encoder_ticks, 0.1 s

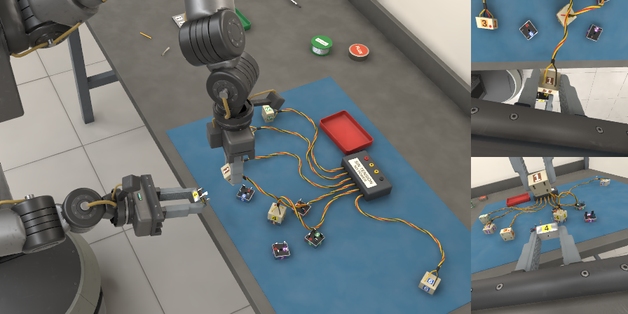R joints 62 -19 -83 68 -11 -12 -121, 465 403 83, 17 97 -19, 99 -17 4, 28. L joints -27 135 13 109 -51 26 35, 475 480 143, 10 -1 -99, 97 -21 10, 28. Torso joints 653. Camera 1160 91 1061, -58 33 -75, 46 89 4
2759,1829,1104,2825,1919,1914,669,28,1745,3581,2197,3286,1463,2345,2441,28,653

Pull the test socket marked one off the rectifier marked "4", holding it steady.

2747,1880,1121,2921,1885,1862,721,0,1864,3575,2142,3317,1427,2321,2322,0,653
